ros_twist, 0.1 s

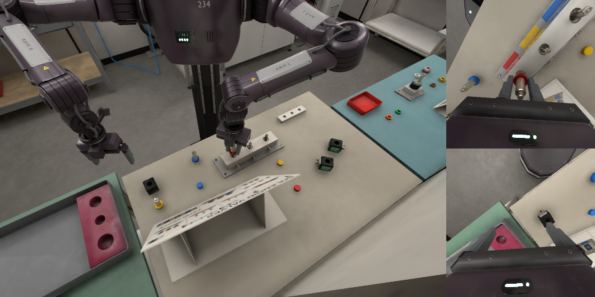R 442 -292 1003, 0 0 -100, 0 100 0, 110. L 362 115 940, 0 0 -100, 42 91 1, 31. Base. Camera 844 86 1620, -58 -1 -81, 1 100 -2

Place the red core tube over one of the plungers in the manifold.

right_twist: {linear: {x: 0.000, y: 0.000, z: 0.000}, angular: {x: 0.00, y: 0.00, z: 0.00}}
right_gripper: {position: 0.110}
left_twist: {linear: {x: 0.005, y: 0.002, z: -0.058}, angular: {x: 0.00, y: 0.00, z: 0.00}}
left_gripper: {position: 0.000}
cmd_vel: {linear: {x: 0.000, y: 0.000}, angular: {z: 0.00}}
